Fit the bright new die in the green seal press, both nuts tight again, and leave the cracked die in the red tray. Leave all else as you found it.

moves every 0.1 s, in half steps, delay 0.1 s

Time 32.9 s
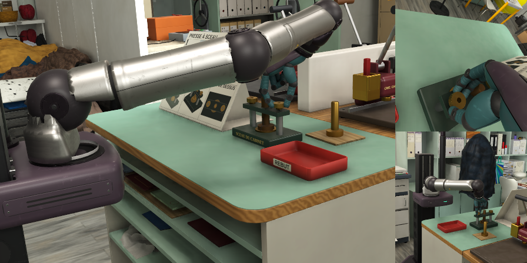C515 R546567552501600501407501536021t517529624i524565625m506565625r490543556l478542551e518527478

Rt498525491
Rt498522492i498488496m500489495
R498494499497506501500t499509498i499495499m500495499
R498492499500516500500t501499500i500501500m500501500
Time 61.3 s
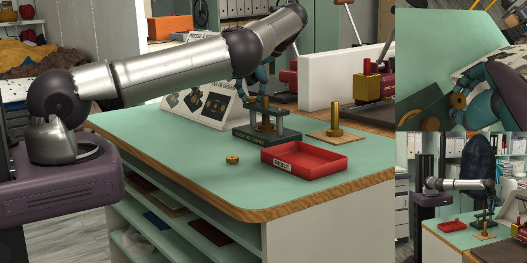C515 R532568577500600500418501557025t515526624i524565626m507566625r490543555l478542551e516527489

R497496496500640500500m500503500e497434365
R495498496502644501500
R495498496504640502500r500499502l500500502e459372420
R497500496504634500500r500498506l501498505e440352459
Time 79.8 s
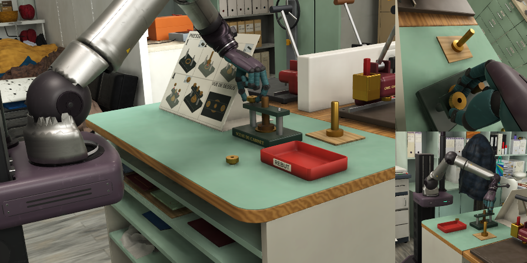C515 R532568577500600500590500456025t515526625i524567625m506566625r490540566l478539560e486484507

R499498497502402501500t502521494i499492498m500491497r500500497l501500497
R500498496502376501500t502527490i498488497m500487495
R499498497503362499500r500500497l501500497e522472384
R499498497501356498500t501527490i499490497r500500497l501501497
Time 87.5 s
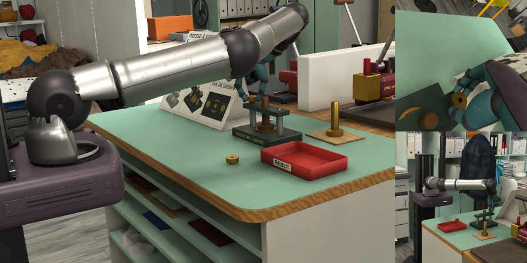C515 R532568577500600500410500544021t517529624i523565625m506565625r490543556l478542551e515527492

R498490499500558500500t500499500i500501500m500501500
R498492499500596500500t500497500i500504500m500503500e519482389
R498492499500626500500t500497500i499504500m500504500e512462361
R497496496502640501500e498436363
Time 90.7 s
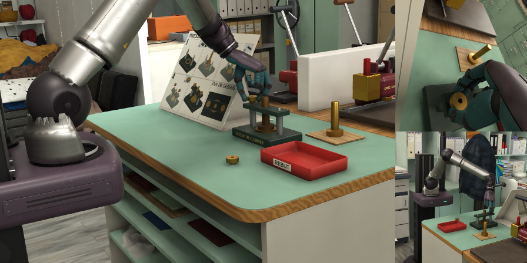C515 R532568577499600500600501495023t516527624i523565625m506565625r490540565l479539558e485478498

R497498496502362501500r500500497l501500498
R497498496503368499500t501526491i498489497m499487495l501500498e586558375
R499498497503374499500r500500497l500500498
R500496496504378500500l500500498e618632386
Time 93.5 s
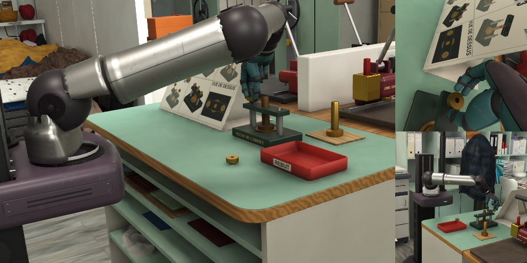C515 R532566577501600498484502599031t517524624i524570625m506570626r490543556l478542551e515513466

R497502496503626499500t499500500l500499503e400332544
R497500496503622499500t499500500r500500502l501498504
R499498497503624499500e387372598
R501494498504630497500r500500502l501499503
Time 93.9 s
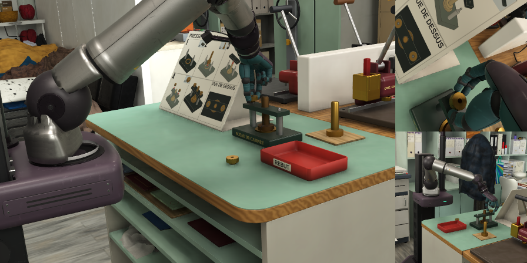C515 R532567577499600498549502587031t516524624i524570625m506570626r490541561l478540556e502488470

R502492496502640496500r500500502e414442620
R504492497502646496500r500500502l500500502e438478626
R504494497500650496500r500500502e462510626
R501498498500650496500r500500502
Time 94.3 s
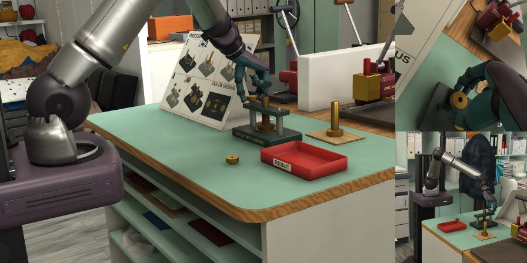C515 R532568577498600500594502535031t515524624i524570625m506570626r490541564l479539559e488476487

R496500498497640496500
R495500497497602496500r500499501
R495498497496560498500
hold
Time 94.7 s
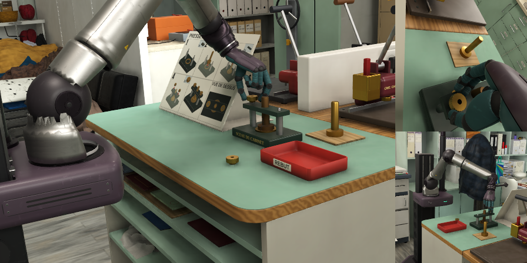C515 R532567577500600501593501463032t515523624i524570625m506570626r490541566l478539560e485481504

hold
R496500498
hold
Rt500505500i500495500m500494500
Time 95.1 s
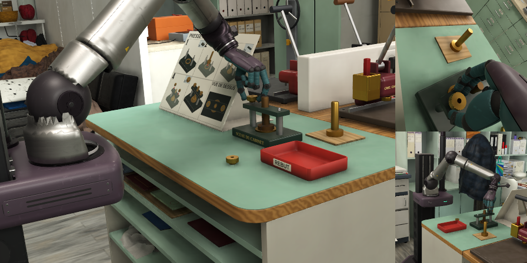C515 R532567577500600500588500453032t515523624i524570625m506570626r490540566l478539560e485483508

R499498497500498500500
R499498497500494500500t500505500i500495500m500494500
R499498497500484500500t500502500i499499500m500498499
R499498497500466500500t501513496i499495498m500494497r500500499l501501498e505488471
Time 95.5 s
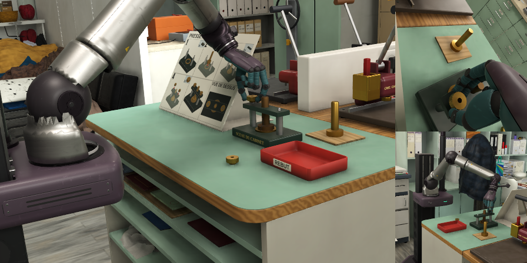C515 R532568577500600500589500454025t515526625i524566626m506566626r490540566l478539560e485483508

R499498497500432500500t502523493i498490497m499490496r500500497
R499498497502398501500t502528490i498487496m499487495l501500497
R499498497502374501500t502526491r500500497l501500497e514462395
R499498497502362501500t502527490i498487496m500488495r500500497
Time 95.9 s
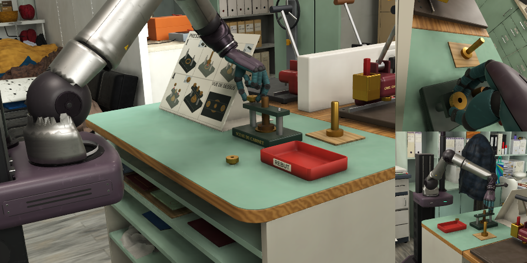C515 R532568577500600500598500480022t516528624i523565625m506565625r490540564l479540558e485480501

R499498497500360500500t501527490r500500497l500500498
R496498498501362498500r500500497l500500498e561524381
R496498498503368499500e587562378
R499498497504374500500i499487496r500501497l500501498
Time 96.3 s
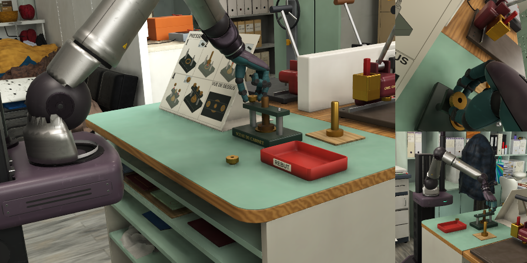C515 R532568577499600498587502550021t516528624i523565625m505564625r490540560l479539555e489477484

R499496497504378500500e614634391
R501494498504380500500
R501494498504378502500t500526491r499501498l500501498
R501494498504370502500e585680486
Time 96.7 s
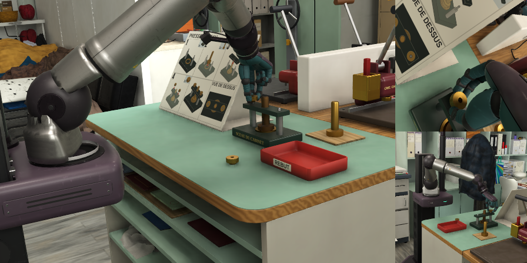C515 R532568577500600498539502592021t516529624i524564625m505565625r490541558l479540553e505493467

R501494498503362504500
R501494498503356504500r500502499
R498496499503354504500e522606613
R496496498501352503500
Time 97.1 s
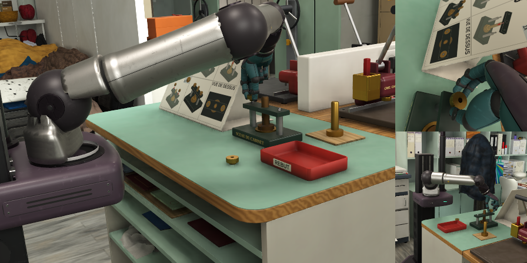C515 R532567577501600498471502596021t515528624i525564625m506565625r490542556l478541551e516517468

R495498497501362503500
R495498497500400504500
R493498496500442504500
hold
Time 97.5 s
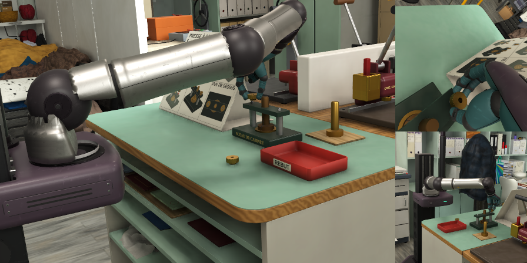C515 R532567577501600500415501553021t514529624i525564625m506565625r490543556l478541551e516526488

hold
hold
hold
R489488499498508499500t502525491i497489496
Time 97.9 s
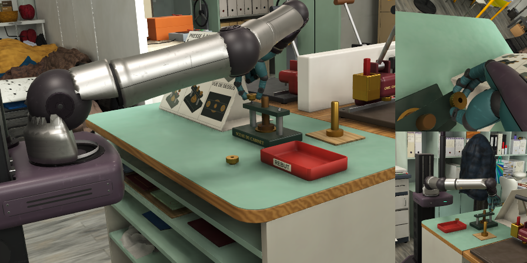C515 R532567577500600500410500544021t514529624i525564625m506565625r490543556l478541551e515527492

R475478501498520499500t502523492i497489497m500489496e506496470
R448482506499544497500t502522493i498490497
R420496510501568498500t502521493m500490496
R395520511503588499500t501520494
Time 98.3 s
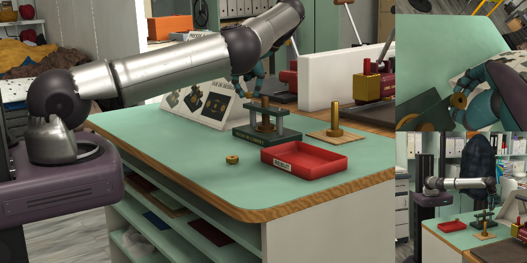C515 R529565578500600499414501551022t515529624i524565625m506565625r490543556l478541551e516526489

R378540512503600499500t501519494i498490497
R371566513504606500500e489434403
R374586512504604500500e476412444
R393604510506586501500i498491497m500491496
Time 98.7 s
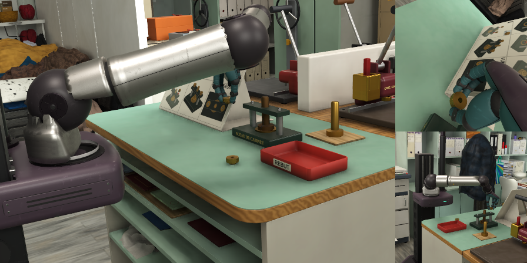C515 R513569580502600498448503585022t515528624i524565625m506565625r490543556l478541551e517519472

R418608504505564503500t501518494
R448596501505540503500
R471576499t500518495
R487546498
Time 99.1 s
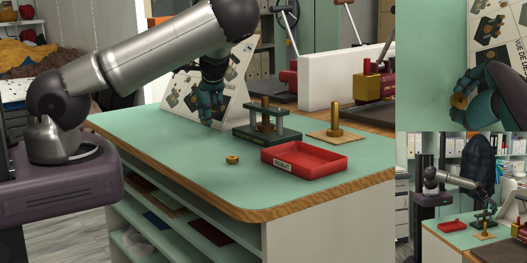C515 R499585582501600499485501599022t515528624i523565625m506565625r490543556l478541551e513507471

hold
hold
hold
R499500497
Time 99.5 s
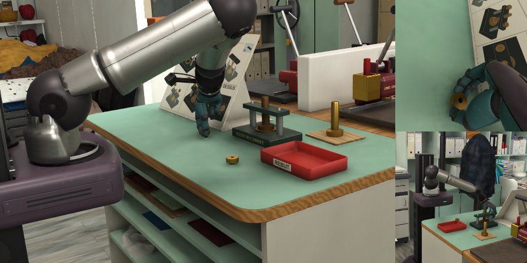C515 R498591582501600500489500599022t514528624i523565625m506565625r490543556l478541551e512506473

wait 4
R499500497
hold
hold
Rt500509498i499496499m500496499
Rt500499500i500499500m500499500
Rt500498500i500502500m500502500
Rt500496500i500504500m500504500
Rt500490500i500511500m500511500r500499502l500499501
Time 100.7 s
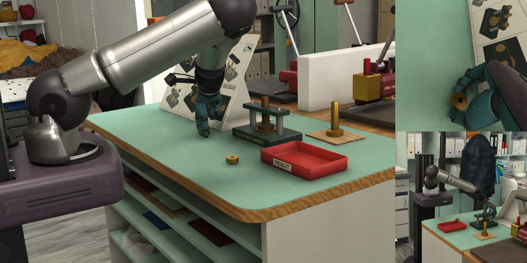C515 R498591582501600500489500599026t514526624i524567625m505567625r490543556l478541551e512506473

Rt500486500i500514500m500513500r500496503l500498505
Rt501485500i500509500m501509500r500499505
Rt501489499r500499504
Rt500498500r500500506l501500502
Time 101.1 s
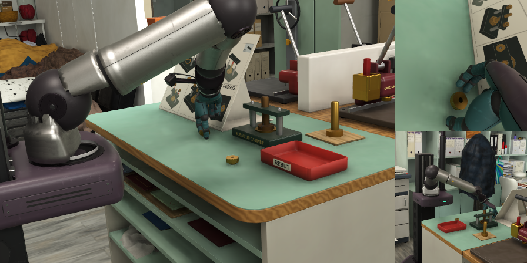C515 R498592582501600500489500599052t515512624i524579625m506579625r490541560l478539555e512506473

Rt500503500l501500502
Rt500505500r500500504
R498496499l500500502
R499482497t500502500l500500502
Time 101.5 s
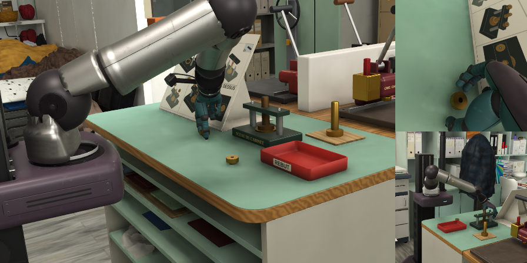C515 R498592582501600500489500599050t515514624i524579625m506579625r490540565l479539557e512506473

R499462497
R510434494500508500500e487472480
R523406489500520500500e477450471
R548392479500540500500e458422464
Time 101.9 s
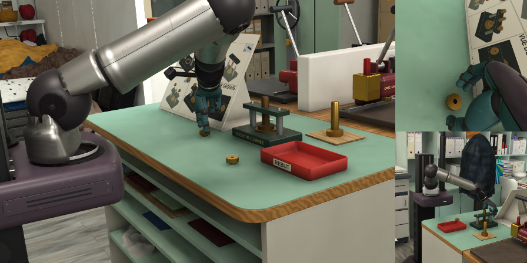C515 R498586582501600500491500600050t515515624i524579625m506579625r490540566l478539559e511504472

R571388468500558500500e439400461
R592398458500576500500e424388469
R605412454500586500500
R611426450502594501500
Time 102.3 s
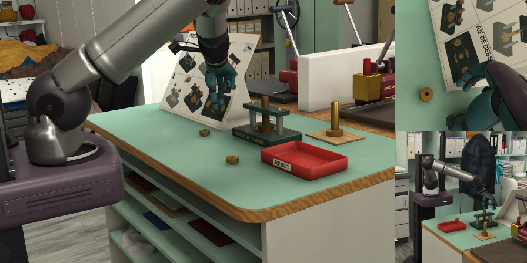C515 R509570577500600500521500598050t515515624i524579625m506579625r490540566l478539559e504491466

R616440450502596501500
R616452450502596501500e427430526
R611466452500592500500e446452533
R596480458501578498500e464472536
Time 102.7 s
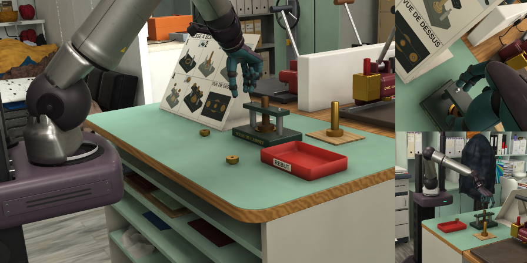C515 R527561570499600500565501576050t515515624i524579625m506579625r490540566l478539559e491476467

R574496467499562497500e481486533
R549504477499540497500e491494527
R525506486498522499500e498500517
R511502492500510500500
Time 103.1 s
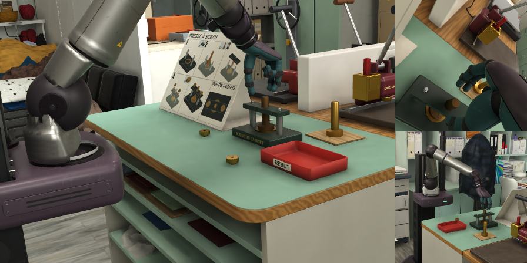C515 R538560565500600500586500551050t515515624i524579625m506579625r490540566l478539559e486473472

R502500496
hold
hold
R499520497
R499538497501500498500
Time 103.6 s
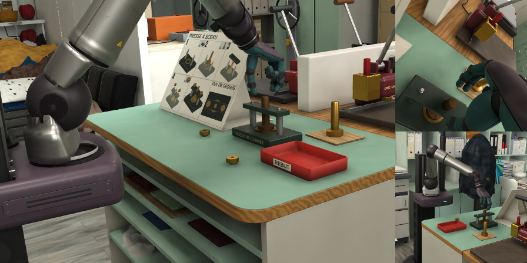C515 R539560564499600500587500549050t515515624i524579625m506579625r490540566l478539559e486473473

R499552497
R498552499
R499546497
R499538497
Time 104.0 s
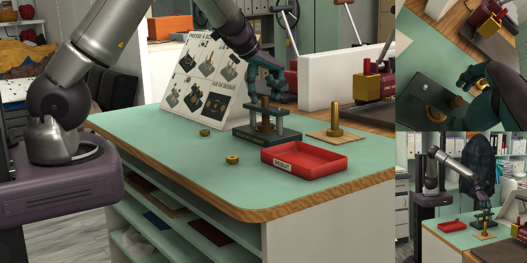C515 R539567564500600500587500548050t515515624i524579625m506579625r490540566l478539559e488474475

R499524497
hold
hold
hold
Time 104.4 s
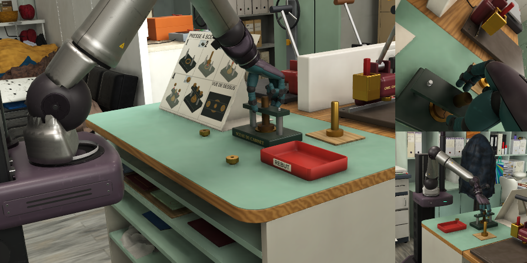C515 R539572564500600500587500549050t515515624i524579625m506579625r490540566l478539559e489475477

hold
Rt500505500i500495500m500495500
hold
Ri500495500m500495500
Rt500504500i500495500m500495500
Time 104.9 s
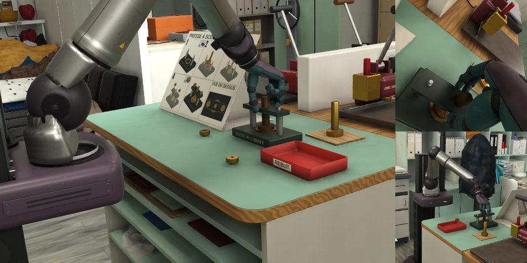C515 R539572564500600500587500549041t515519624i524575625m506575625r490540566l478539559e489475477

Ri500495500m500495500
Rt500499500i500499500m500498500
Rt500511498i499495499m500494498r500500499l501500499
Rt502525493i499489497m499489495r500500497l501500497
Rt503535488i498483495m499484493
Rt503533489m499484494r500500497
